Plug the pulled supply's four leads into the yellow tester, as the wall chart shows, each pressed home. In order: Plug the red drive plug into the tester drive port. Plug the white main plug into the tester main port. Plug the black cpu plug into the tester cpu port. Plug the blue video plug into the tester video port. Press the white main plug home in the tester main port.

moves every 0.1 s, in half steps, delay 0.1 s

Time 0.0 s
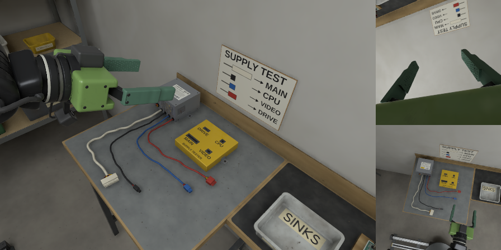C544 R484564346575536556440503580104e373469247

hold
B500502499
B500507497
B500514494
B500522491
B499529487
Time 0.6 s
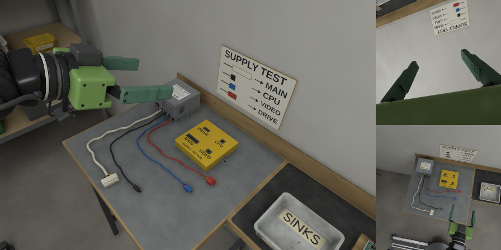C544 R483564347576536555441502580104e371469249

B499535484
B499541482
B498546480
B497552478
B496556476
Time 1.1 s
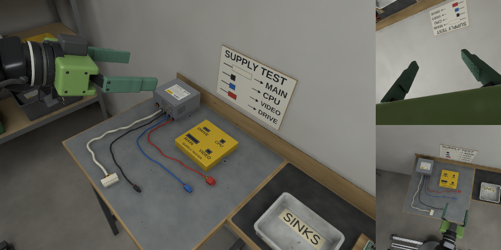C544 R476563354579536550446502584104e360469262

B494560474
B493563472
B492566471
B489568470
B487568470
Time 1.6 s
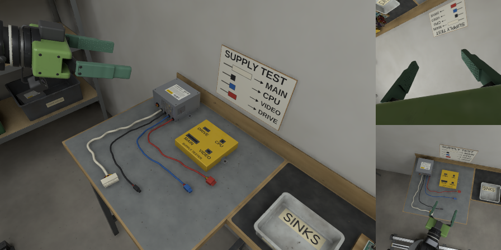C544 R466564363583536542454502589104e340469284

B487568470
B485567470
B483566471
B483563472
B482560473
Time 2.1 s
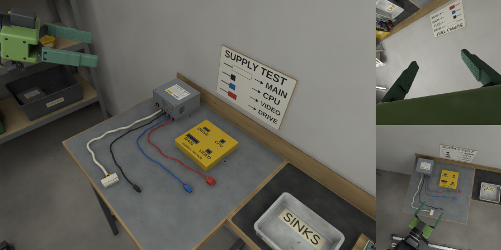C544 R449563373588535532465502594104e316469308

B482556474
B483551476
B483546478
B484541480
B486536483
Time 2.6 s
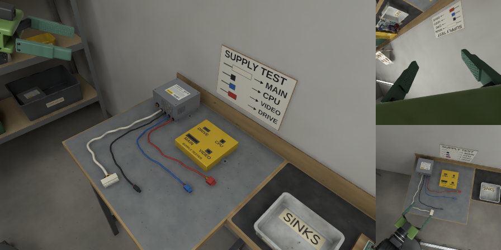C544 R436564380591536523474502597104e297469328

B488530486
B490523489
B492516492
B495510495
hold
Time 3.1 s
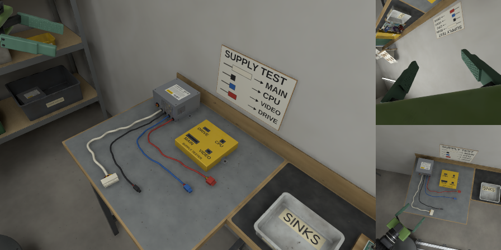C544 R429563383591536519478503598104e287469339

hold
hold
hold
hold
hold
R503504500479490498460
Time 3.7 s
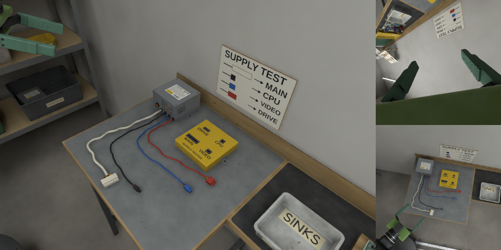C544 R429564383591536519479503598104e286469339

R507508500455478497460
R517518500435466497460
R524530499423460498460
R534542499420456497470
R540548500420454497500
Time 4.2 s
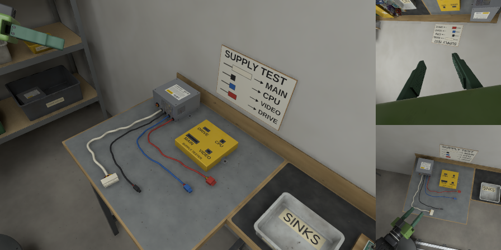C544 R433569383587544522455550574054e290469340

R546552498420454497500
R548554497424454499500
R548556497430454500500
R548556497432452499500
R548558497434452499500
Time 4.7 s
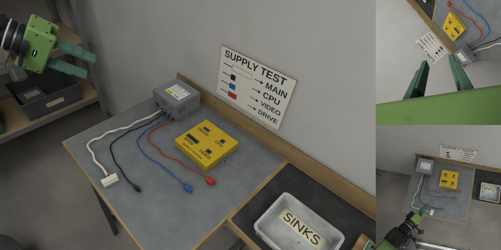C544 R445583382577559522439579500045e308473344

R549558495437452500500
R550558497438452501500
R548554497444454502500
R545552496448456501500
R542550496453458501500
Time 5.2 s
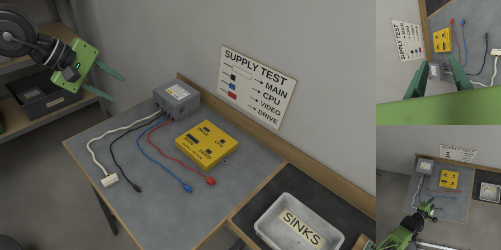C544 R458597382569570518452562438045e327479348

R542548496456458501500
R542546496457458503500
R544550495455454504500
R551560494448448504500
R558566494441442505500
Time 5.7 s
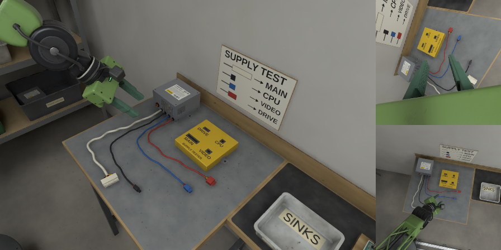C544 R470613380560579512490522403045e344487351

R562572493439436506500
R562574493439432509500
R564574492439430509500
R564574495439430509500
R562574493440430510500
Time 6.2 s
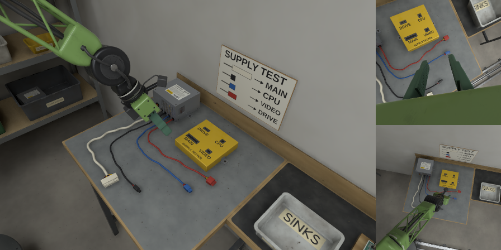C544 R486631379552586500545473415045e367502357

R562574493440430513500
R560572493441430515500
R557570492442430516500
R556570491440430517500
R554568492442430519500
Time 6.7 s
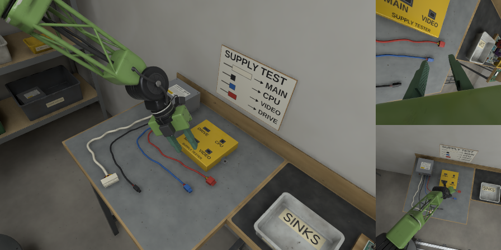C544 R502650377545588484586452484045e387521364

R550566493441432522500
R543558490444436522500
R536550491448442521500
R526540491457450520500
R516528495468464514500
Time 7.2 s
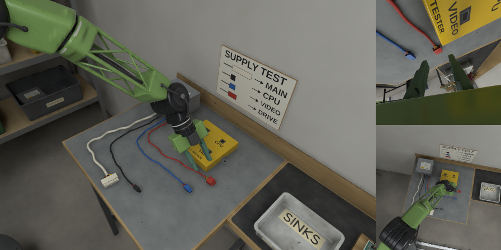C544 R515668374543583464577486562045e402540371

R509518496477478510500
R506510498489490506500
R503508498
R502504499
hold
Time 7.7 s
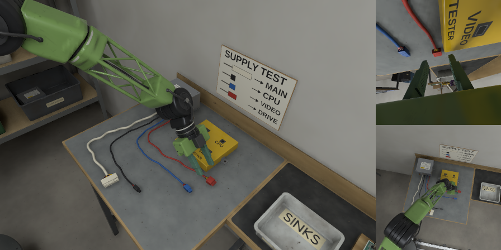C544 R517672373543581460568500573045e406546373

hold
hold
R509514486494500492486
R518526474488500487500
R519536478490500490500
R513532488
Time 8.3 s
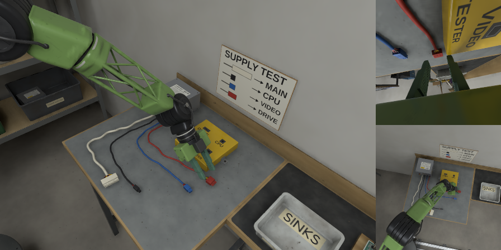C544 R519675370547577456568500573038e407549374

R508526491
R507520492
R505516494
R505518494498500501470
hold
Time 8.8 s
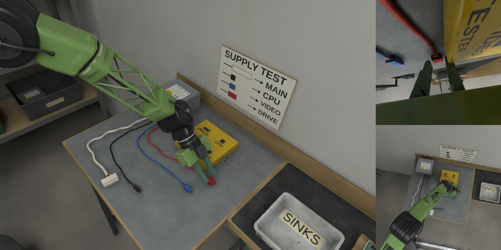C544 R521680369549575456568499574030e410553373

R502518493
hold
hold
hold
R499506496500500500510
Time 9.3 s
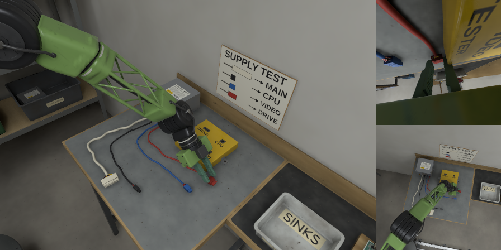C544 R522680368549575455568499573023e410554373

R499500498501500502509
R498502501506500508500
R498504501511500514500
R500508500513500518500
R498508501512500516500
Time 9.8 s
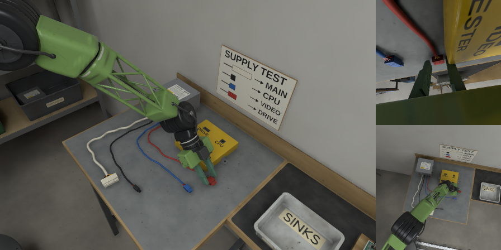C544 R522681368544580460568499573032e411553372

R498508501507500510500
hold
hold
R498502501
R500502500500500500468
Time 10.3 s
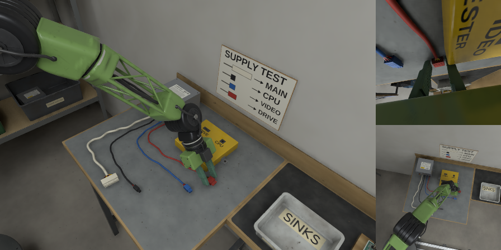C544 R522683368539585464568500573032e412554369

hold
R500500500
hold
hold
hold
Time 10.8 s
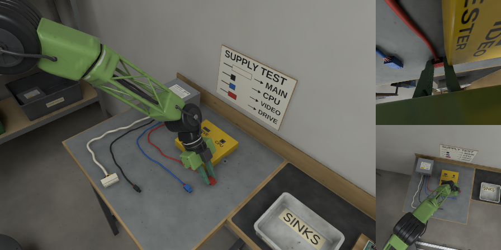C544 R522683368539585464568500573023e412554370

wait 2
R500470503505502496500
R500440507512506489500
R499420518523514480500
R500424530535522473500
R500430540544528472500
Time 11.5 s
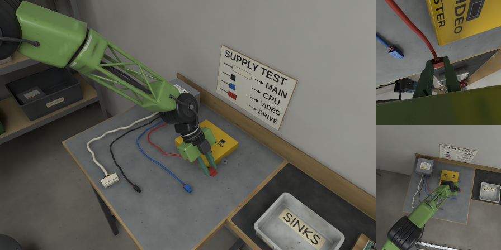C544 R522670371546584471573484567023e407546368

R498438544548528474500
R499454551548526477500
R498460554548526481500
R499466556551524484500
R498474557552524486500
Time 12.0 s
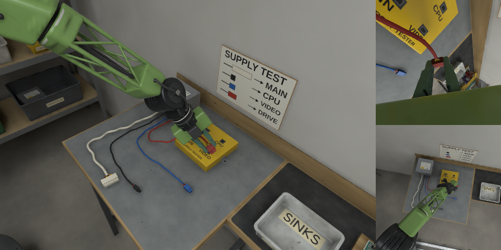C544 R521656385559580494578445530023e398533366

R499482558554524489500
R499488561555524493500
R499492558555522496500
R497498560554520499500
R497504560555520503500
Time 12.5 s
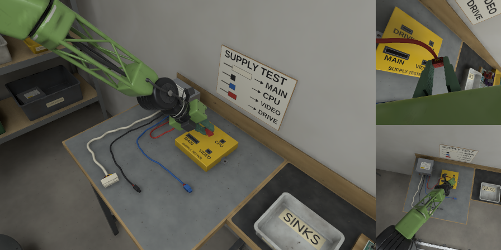C544 R521652399566574516575436486023e395530366

R497510560558520507500
R497516560560520510500
R501520557557518512500
R501528552556516515500
R503534548555516516500
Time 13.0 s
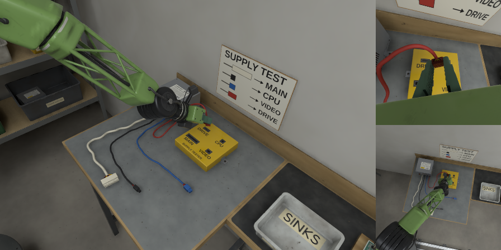C544 R521655416566563541572464440023e398534368

R505538539549514518500
R505538529540510517500
R504536519528508511500
R504532512516504508500
R503522508
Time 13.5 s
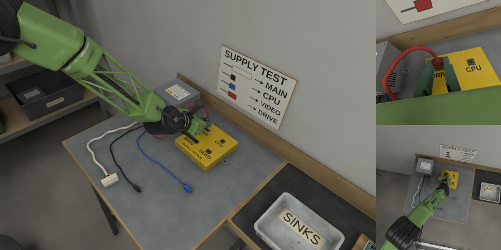C544 R522664424564554555567497426023e406545369

R501512502501500502500
hold
hold
R500500500
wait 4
R498508501
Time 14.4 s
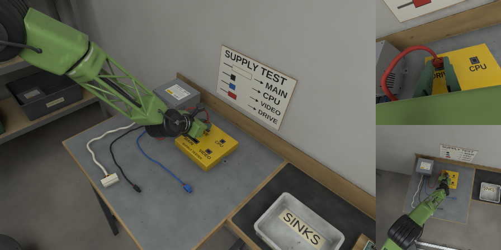C544 R522667425563554556567500426023e407547370

R500514503501500502500
R501516502
R500512500
R500514500
R500518500
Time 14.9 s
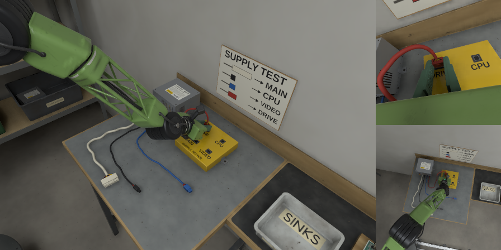C544 R522670425562554557567501426023e409549370

R500522500498500501500
R500526500496502505500
R500526500
R500520500
R500514500
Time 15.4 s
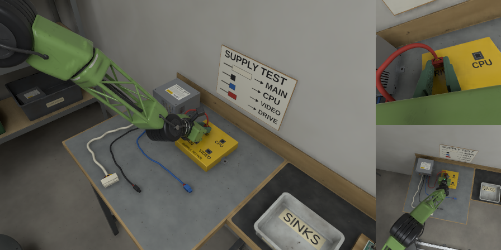C544 R522672426563554556566501425023e409551370

R500506500498500501500
R500502500
R500498500500500500500
R500496500
hold
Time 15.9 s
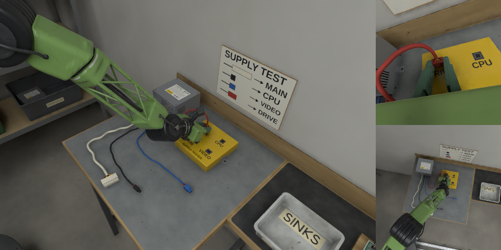C544 R522672426563554556566501425023e409551370

hold
R500496500502500499512
hold
hold
hold
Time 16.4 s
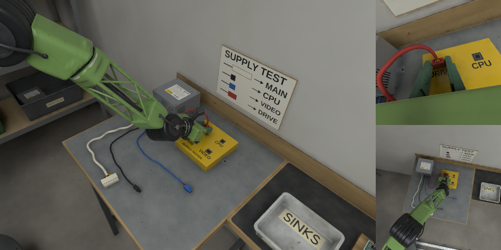C544 R522672426563554556566501425035e409550370

hold
hold
R482478486498500501500
R459456469494500502500
R431436452477496500500
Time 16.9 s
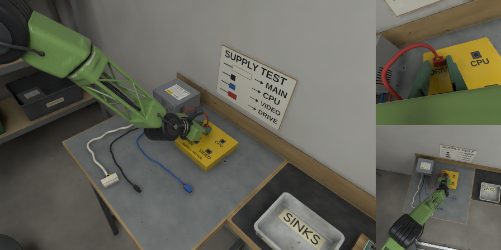C544 R519669423562555556566501425035e408548370

R413442445460490500500
R399448439448486501500
R389460436443484501540
R386474438440480503500
R384484440439476506500
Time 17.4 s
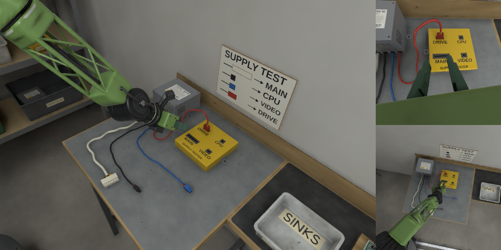C544 R494655408558573536574472439041e388522365

R387494440438476507500
R388504444439474509500
R391512449440472510500
R397518450441472512500
R402522454441470512500
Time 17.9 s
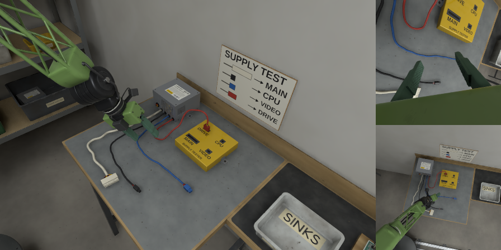C544 R468654394549587507586454476075e371507367

R409524453441470515500
R419526456442470516500
R424528459443470518500
R431532462443470518500
R443534465446470518500
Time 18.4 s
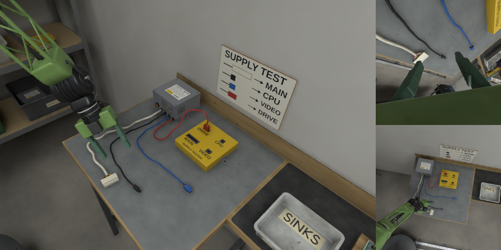C544 R443661381540587470590468529075e365505375

R459536469450472517500
R471532475456476515500
R484528482467482513500
R493520488476488508500
R497514492486494505500
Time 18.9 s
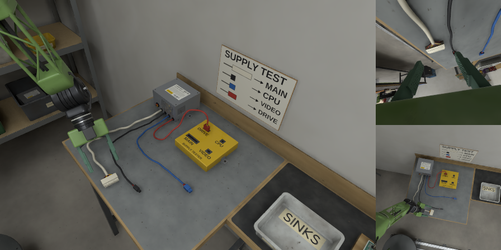C544 R434669374538576448583496555075e370513386

R500510497
hold
R500502500
hold
hold
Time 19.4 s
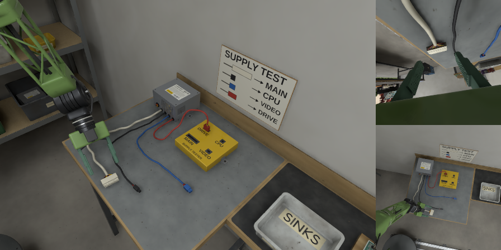C544 R434670373538575445582500557075e372516388

R504518492500502500486
R509534486
R514540485
R510534487
R506528491
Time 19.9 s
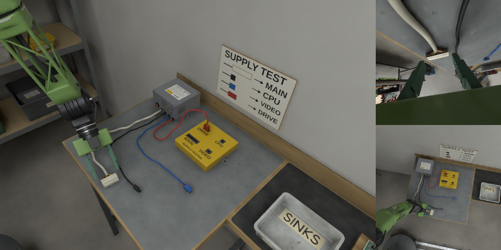C544 R436676371537575445583500556061e377520388

R504520492
R502510496
R503506498
R502504499
hold
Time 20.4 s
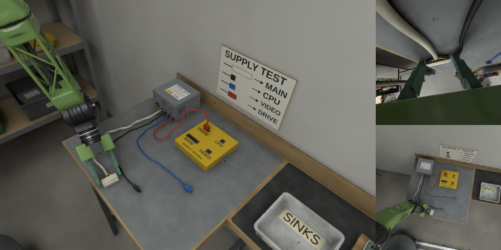C544 R437681369538575445583500556061e381524388

hold
R500500500500500500460
R500500500500500500460
R500500500500500500460
R500500500500500500460
R500500500500500500490
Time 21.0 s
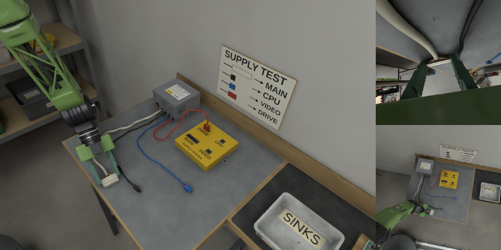C544 R437681369538575445583500556053e381524388

R500500500500500500490
R500500500500500500490
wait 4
R504470502505502496500
R510440507513506490500
R520422513527514482500
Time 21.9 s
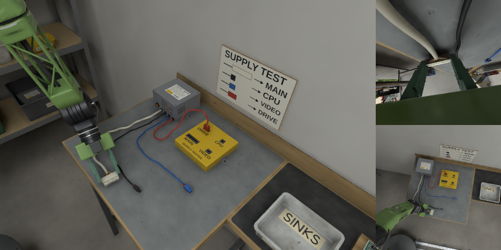C544 R438677369538575446583497555052e380522387

R534426522542522479500
R546434528549526478500
R555442533550528480500
R565454539550528480500
R569460541551528481500
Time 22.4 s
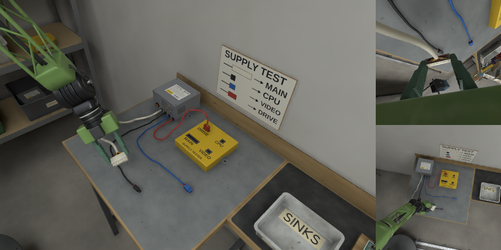C544 R449659377544584469589464527052e368507375

R573468543554526485500
R578476547553526487500
R581480547554526489500
R583486550554526489500
R585494549555524493500
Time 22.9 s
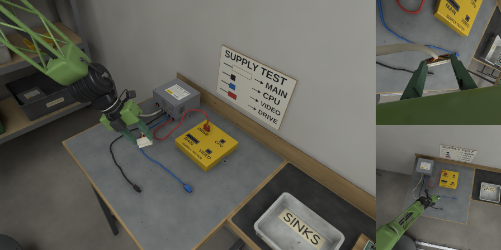C544 R467652387550587495586450487052e369506367

R586500550556524495500
R586506548553522497500
R581510547550520500500
R579518548552520503500
R579528548556520505500
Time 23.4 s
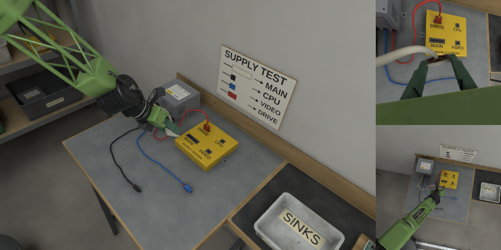C544 R491653402555579527576466444052e381515364

R571540541553518507500
R557546535546516508500
R539544525535512506500
R522542516522508506500
R510528507511504504500
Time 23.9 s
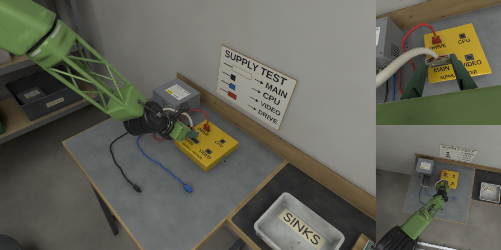C544 R505663411556568548568496427052e397531363

R504518505
hold
hold
hold
R500508500501502502500
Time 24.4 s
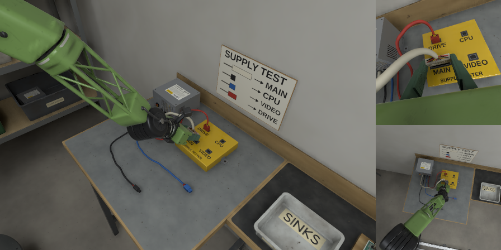C544 R507667412556566550567500426052e400535363

R500516500501504502500
R500516500
R498512501
R500514500
R500518500
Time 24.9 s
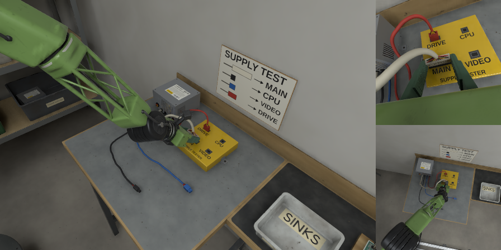C544 R507670412556566550566501425052e402537364

R500520500498500504500
R500526500
R500528500496502505500
hold
R498514501
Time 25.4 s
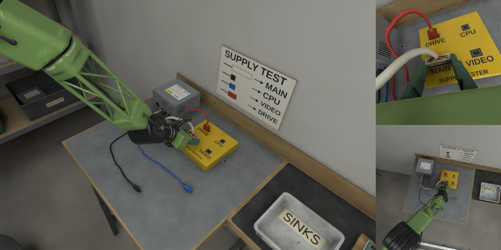C544 R507672412556566550566501425052e403539364

R500506500498500504500
R500500500500500503500
R500498500
R498496501
hold
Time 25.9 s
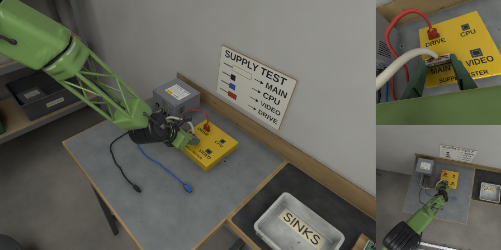C544 R507672412555567550566501425052e403539364

hold
R500496500502500499512
hold
hold
hold
hold
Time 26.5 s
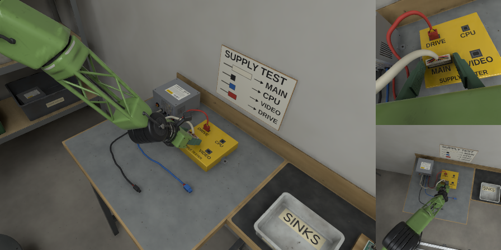C544 R507671412556566550566501425064e402538364

hold
R481478484
R462454466494500499500
R441434449474492495500
R428438441454480492500
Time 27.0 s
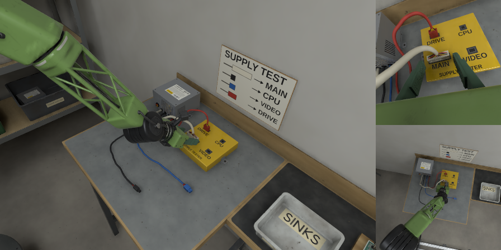C544 R504669410556567550566501425064e399533362

R423448438446474491500
R429462439443472491469
R433482445441470495500
R435490447440468497500
R440498447442468499500
